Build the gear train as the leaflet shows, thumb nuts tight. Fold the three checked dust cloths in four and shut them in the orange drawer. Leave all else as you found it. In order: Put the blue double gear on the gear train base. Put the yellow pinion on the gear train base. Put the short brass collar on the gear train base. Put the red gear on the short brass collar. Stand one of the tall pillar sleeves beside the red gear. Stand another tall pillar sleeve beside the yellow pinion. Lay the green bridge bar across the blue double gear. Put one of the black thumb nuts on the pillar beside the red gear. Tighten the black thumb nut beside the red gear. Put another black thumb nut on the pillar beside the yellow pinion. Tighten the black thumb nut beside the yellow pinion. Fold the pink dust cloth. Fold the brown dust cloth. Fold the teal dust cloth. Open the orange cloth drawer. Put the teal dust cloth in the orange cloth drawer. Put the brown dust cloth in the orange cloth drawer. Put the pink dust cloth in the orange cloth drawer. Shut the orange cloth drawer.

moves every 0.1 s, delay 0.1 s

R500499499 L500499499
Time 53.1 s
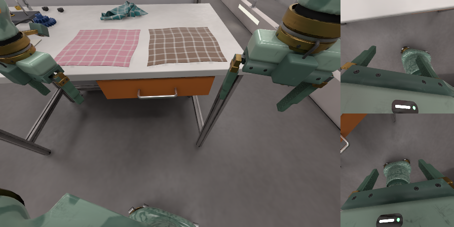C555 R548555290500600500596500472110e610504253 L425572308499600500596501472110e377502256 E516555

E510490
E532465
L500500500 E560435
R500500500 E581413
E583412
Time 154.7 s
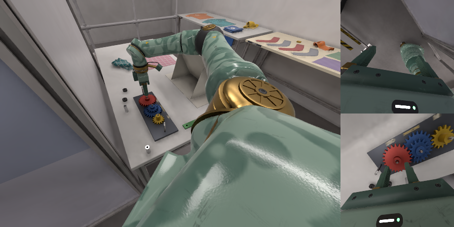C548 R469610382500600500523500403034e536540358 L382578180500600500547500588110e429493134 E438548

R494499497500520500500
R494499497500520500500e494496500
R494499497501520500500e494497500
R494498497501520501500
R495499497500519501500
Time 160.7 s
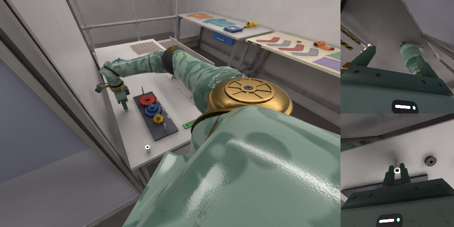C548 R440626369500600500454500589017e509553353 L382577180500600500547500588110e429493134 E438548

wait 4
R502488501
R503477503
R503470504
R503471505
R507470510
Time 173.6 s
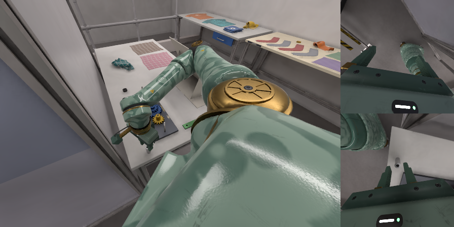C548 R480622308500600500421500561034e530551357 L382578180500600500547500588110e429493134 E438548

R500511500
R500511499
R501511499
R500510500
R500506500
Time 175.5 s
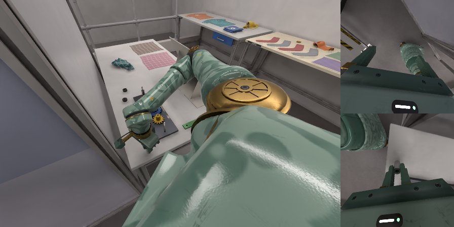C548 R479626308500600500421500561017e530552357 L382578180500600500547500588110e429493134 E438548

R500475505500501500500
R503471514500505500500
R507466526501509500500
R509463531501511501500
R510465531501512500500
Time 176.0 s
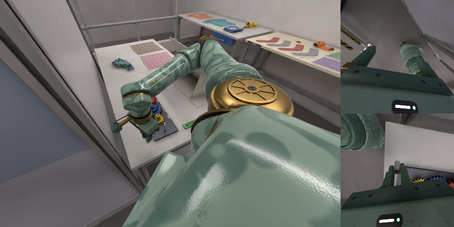C548 R481610316500600500426500568017e542544358 L382578180500600500547500588110e429493134 E438548

R516478528500515500500
R522491526500517499500
R526498524500518499500
R526500522501517500500
R519502514501511500500
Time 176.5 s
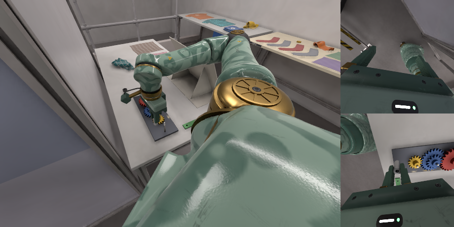C548 R491602330500600500448500586017e562542352 L382578180500600500547500588110e429493134 E438548

R511504506
R506506502
R505506501
R504504500
R502501500
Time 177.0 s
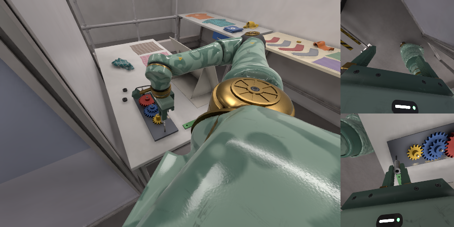C548 R496605333500600501454499589017e566542351 L382578180500600500547500588110e429493134 E438548

hold
hold
R501501500
R502502499
R503503499
R502503499
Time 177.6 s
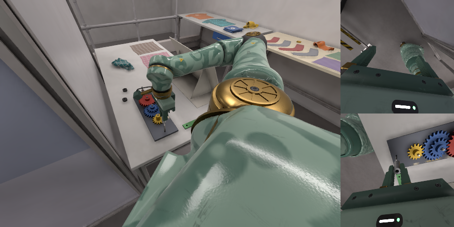C548 R497606333500600501454499589017e567542350 L382578180500600500547500588110e429493134 E438548

hold
R501500499
hold
hold
R500501500
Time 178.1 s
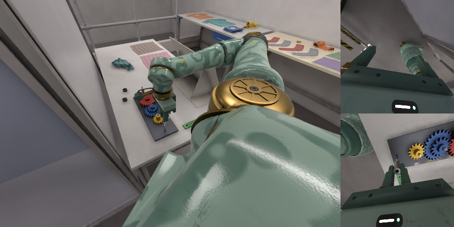C548 R497607332500600501454499589017e567543350 L382578180500600500547500588110e429493134 E438548

R500502500
R500503499
R500503499
R501504500
R501504500
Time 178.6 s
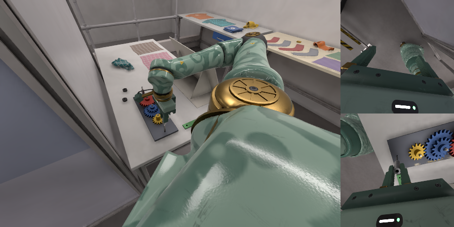C548 R497608332500600501454499589017e567543350 L382578180500600500547500588110e429493134 E438548

hold
hold
hold
R500502500
R500504500
R500505500
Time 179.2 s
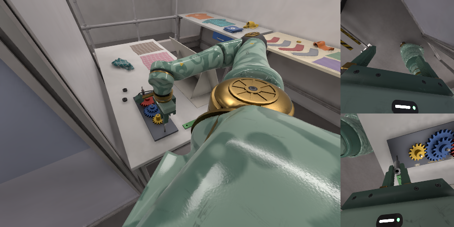C548 R497610332500600501454499589017e567543351 L382578180500600500547500588110e429493134 E438548

R501505500
hold
hold
hold
R500503499
R500505499
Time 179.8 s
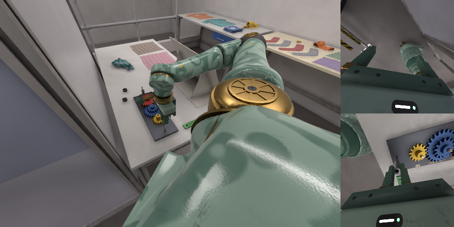C548 R497611333500600501454499589017e566543351 L382578180500600500547500588110e429493134 E438548

R501507500
R501506500
R501506499
R501506499
R501507499
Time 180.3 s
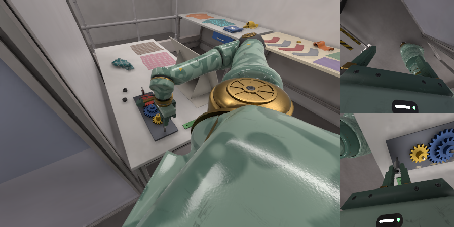C548 R497615332499600501454499589017e566543351 L382578180500600500547500588110e429493134 E438548

R501506499
R501504499
hold
hold
hold
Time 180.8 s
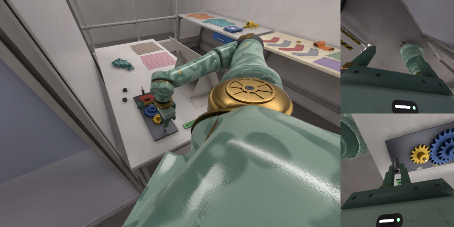C548 R497617333499600501454499589017e565544351 L382578180500600500547500588110e429493134 E438548

R501502499
R501505499
R501507499
R501507499
R501506499
R501506499
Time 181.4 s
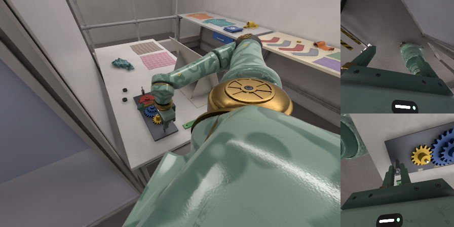C548 R497620332499600501454499589017e564544351 L382578180500600500547500588110e429493134 E438548

R501507499
R501507499
R501506499
R501506499
hold
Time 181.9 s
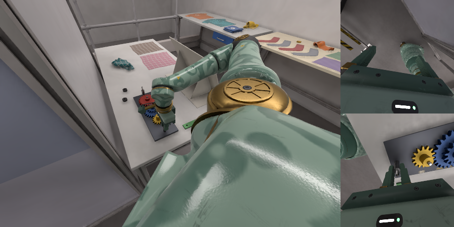C548 R497623333500600501454499589016e563545352 L382578180500600500547500588110e429493134 E438548

hold
hold
R501501499
R501502499
R502503499
hold
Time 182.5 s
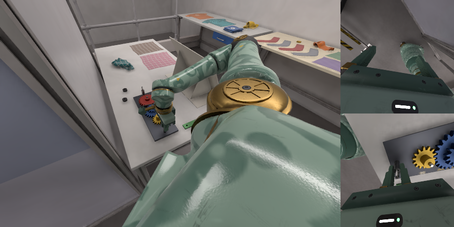C548 R497625333499600501454499589016e563545352 L382578180500600500547500588110e429493134 E438548

R501501499
hold
hold
R501501499500500500515
R501500499500500500513
R500499500
